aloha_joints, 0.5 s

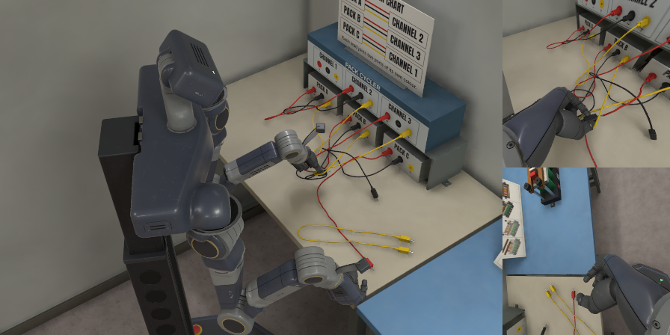R joints 28 10 -7 129 27 -110 100, 423 -211 1030, 52 73 -44, 18 -59 -78, 13, tips 15 27 124, 15 67 125, 6 43 74, -10 41 66, -22 39 60. L joints 52 -2 -59 123 -31 -100 106, 408 260 943, 53 -16 -83, 13 -95 27, 0, tips 17 -38 124, 16 -62 126, 6 -45 62, -10 -43 55, -22 -42 51. Torso joints 644. Base. Camera 138 -1082 2266, 3 73 -69, 99 -10 -6
[0.912, -0.031, -1.026, 2.143, -0.535, -1.749, 1.856, 0.00, 0.017, -0.038, 0.124, 0.016, -0.062, 0.126, 0.006, -0.045, 0.062, -0.010, -0.043, 0.055, -0.022, -0.042, 0.051, 0.493, 0.174, -0.117, 2.248, 0.466, -1.918, 1.753, 0.14, 0.015, 0.027, 0.124, 0.015, 0.067, 0.125, 0.006, 0.043, 0.074, -0.010, 0.041, 0.066, -0.022, 0.039, 0.060, 0.644, 0.000, 0.000, 0.000]

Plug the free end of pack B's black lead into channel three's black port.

[0.925, -0.045, -1.001, 2.144, -0.556, -1.755, 2.061, 0.00, 0.016, -0.050, 0.120, 0.018, -0.048, 0.122, 0.006, -0.045, 0.062, -0.010, -0.043, 0.056, -0.021, -0.041, 0.051, 0.493, 0.174, -0.117, 2.247, 0.466, -1.918, 1.753, 0.14, 0.016, 0.027, 0.124, 0.015, 0.068, 0.125, 0.006, 0.043, 0.074, -0.010, 0.041, 0.066, -0.021, 0.039, 0.060, 0.644, 0.000, 0.000, 0.000]
